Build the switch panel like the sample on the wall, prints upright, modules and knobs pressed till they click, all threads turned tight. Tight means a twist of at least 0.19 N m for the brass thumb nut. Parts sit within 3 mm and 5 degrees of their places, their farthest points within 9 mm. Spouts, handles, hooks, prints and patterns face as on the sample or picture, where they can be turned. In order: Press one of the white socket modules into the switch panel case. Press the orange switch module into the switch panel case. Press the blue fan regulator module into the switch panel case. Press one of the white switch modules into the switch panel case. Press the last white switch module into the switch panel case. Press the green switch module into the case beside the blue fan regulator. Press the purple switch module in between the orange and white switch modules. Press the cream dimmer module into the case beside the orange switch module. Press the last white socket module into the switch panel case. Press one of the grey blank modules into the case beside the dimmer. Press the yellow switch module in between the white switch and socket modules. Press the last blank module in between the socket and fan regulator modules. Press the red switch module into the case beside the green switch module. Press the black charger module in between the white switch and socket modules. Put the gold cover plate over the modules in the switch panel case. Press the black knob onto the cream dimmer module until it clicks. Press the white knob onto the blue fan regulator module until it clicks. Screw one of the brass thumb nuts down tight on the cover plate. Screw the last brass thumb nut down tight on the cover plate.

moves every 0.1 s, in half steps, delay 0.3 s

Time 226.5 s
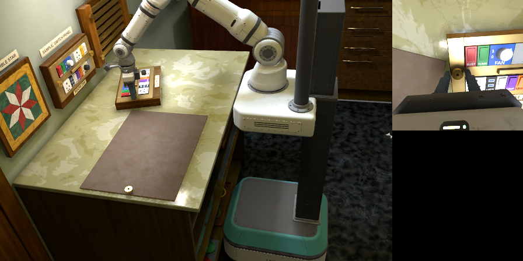C537 R408721614500600500485500599036e475599602

R500500500500376500500
R502500499500376500500
R502500499500376500500
R500498500500376500500
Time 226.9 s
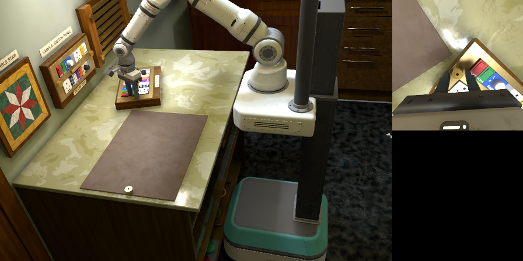C537 R408721614500600500419500558036e475599602

R500498500500376500500
R501500502500376500500
R500500500500376500500
R500500500502376499500
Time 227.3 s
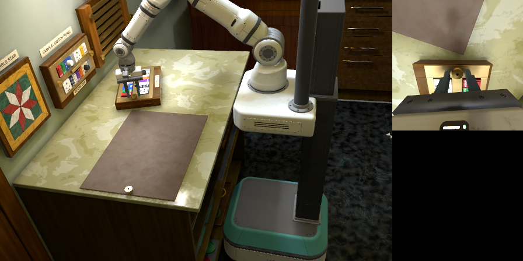C537 R408721614500600500401500485036e475599602

R500500500502376499500
R502500499500376500500
R500498500500376500500
R500498500500378500500
